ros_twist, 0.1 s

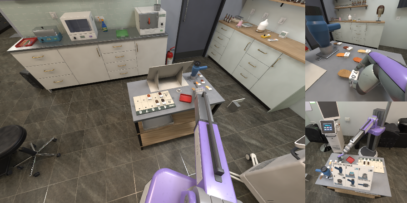R 936 64 22, 46 41 -79, 66 -76 0, 7, tips 16 28 121, 15 68 123, 7 32 76, -8 29 69, -16 30 59. Base. Head 20 50. Camera 30 198 818, 60 22 -77, 34 -94 0

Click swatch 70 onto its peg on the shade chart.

twist: {linear: {x: -0.088, y: 0.097, z: 0.132}, angular: {x: 0.00, y: 0.00, z: 0.00}}
gripper: {position: 0.000}
thumb: {thumb_x: 0.000, thumb_y: 0.000, thumb_z: 0.000}
index: {index_x: 0.000, index_y: 0.000, index_z: 0.000}
middle: {middle_x: 0.000, middle_y: 0.000, middle_z: 0.000}
ring: {ring_x: 0.000, ring_y: 0.000, ring_z: 0.000}
little: {little_x: 0.000, little_y: 0.000, little_z: 0.000}
cmd_vel: {linear: {x: 0.000, y: 0.000}, angular: {z: 0.00}}
head: {pan: 0.00, tilt: 0.00}
